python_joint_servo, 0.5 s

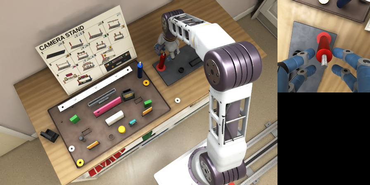R joints 15 28 102 0 50 -33, 811 -138 132, 0 0 -100, 95 31 0, 31, tips 18 -23 147, 18 24 147, -18 23 147, -18 -23 147. Torso joints 420. Camera 418 272 1097, 29 -19 -94, -54 -84 0
arm.servo_j([0.255, 0.494, 1.773, 0.004, 0.871, -0.575])
arm.gripper.move(0.031)
arm.move_thumb(0.018, -0.023, 0.147)
arm.move_index(0.018, 0.024, 0.147)
arm.move_middle(-0.018, 0.023, 0.147)
arm.move_ring(-0.018, -0.023, 0.147)
torso.move(0.420)

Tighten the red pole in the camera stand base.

arm.servo_j([0.261, 0.484, 1.788, 0.004, 0.864, -0.324])
arm.gripper.move(0.007)
arm.move_thumb(0.018, -0.002, 0.140)
arm.move_index(0.018, -0.003, 0.137)
arm.move_middle(-0.018, -0.005, 0.137)
arm.move_ring(-0.018, 0.005, 0.137)
